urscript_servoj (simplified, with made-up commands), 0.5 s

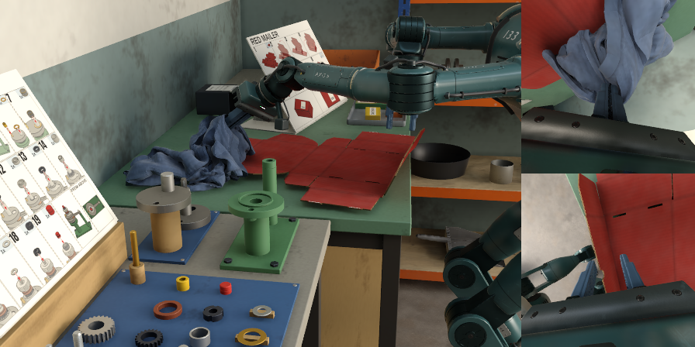R joints 90 -3 -79 95 -93 88 16, 346 148 122, 4 24 -97, 99 -14 0, 40. L joints 89 31 -91 67 59 -43 1, 741 181 117, 78 -14 -61, 52 70 50, 3. Torso joints 286. Base. Camera 309 1572 523, 23 -91 -34, -97 -24 -3
right: servoj([1.5685, -0.0438, -1.3728, 1.6619, -1.6228, 1.5317, 0.2710])
right: rq_move(162)
left: servoj([1.5455, 0.5418, -1.5816, 1.1765, 1.0289, -0.7563, 0.0169])
left: rq_move(248)
set_torso([0.286])
set_base([0.000, 0.000, 0.0000])

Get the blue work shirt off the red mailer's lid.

right: servoj([1.5406, -0.2329, -1.4355, 1.4566, -1.6817, 1.4598, 0.2455])
right: rq_move(153)
left: servoj([1.5453, 0.5410, -1.5818, 1.1760, 1.0273, -0.7561, 0.0183])
left: rq_move(254)
set_base([0.000, 0.000, -0.0001])
